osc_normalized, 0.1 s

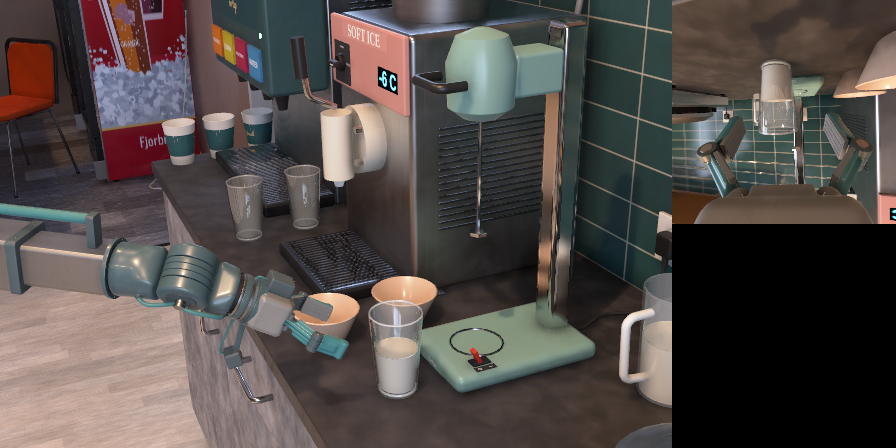R 803 -394 100, 85 -15 -50, 17 99 0, 96. Camera 450 -1377 692, 32 87 -38, 93 -36 -5

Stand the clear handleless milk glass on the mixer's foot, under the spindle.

[0.000, 0.000, 0.000, 0.000, 0.000, 0.000, -1.00]
